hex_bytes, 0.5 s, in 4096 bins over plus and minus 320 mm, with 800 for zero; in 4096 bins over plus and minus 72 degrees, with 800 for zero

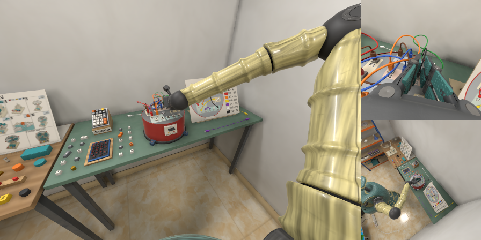R -85 315 673, -36 41 84, 92 0 40, 10. Base. Head -18 34. Camera 496, 0 56 83, 100 0 0

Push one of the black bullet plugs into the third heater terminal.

7FF7FF7FC8037FB806C72800800800800800
